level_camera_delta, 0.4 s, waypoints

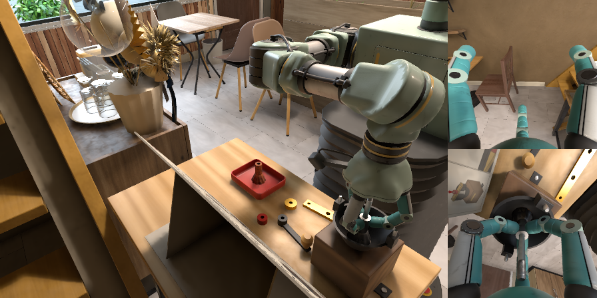R 214 415 352, 0 100 0, 80 0 60, 12, tips 0 -14 132, 12 6 132, -12 7 132. L 437 158 76, -74 7 -67, -63 -43 64, 142, tips 0 82 147, 71 -41 147, -71 -41 147. Base. Camera 540, -4 57 82, 100 7 0

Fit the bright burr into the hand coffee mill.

R500500500500500500510t500495500i504503500m495503500 L500500500 B500500500
